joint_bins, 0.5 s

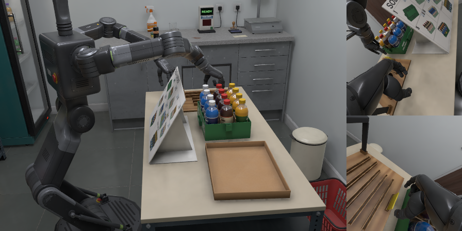R joints 103 32 -123 77 -113 58 -92, 630 -252 115, 2 3 -100, 87 -50 0, 49, tips 15 3 124, 15 90 125, 6 44 75, -10 40 66, -21 39 60. L joints 96 22 -108 90 103 -38 -12, 469 -39 114, 0 0 -100, -26 97 0, 40, tips 15 -19 124, 24 -74 126, 6 -74 125, -10 -41 66, -22 -39 59. Torso joints 365. Base. Camera -410 -1487 731, 48 76 -43, 83 -55 -4

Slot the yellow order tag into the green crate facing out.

119 125 129 120 132 124 124 130 128 128 128 128 128 128 128 128 128 128 128 128 128 128 128 128 128 128 127 128 128 127 105 128 128 128 128 128 128 128 128 128 128 128 128 128 128 128 128 128 128 128
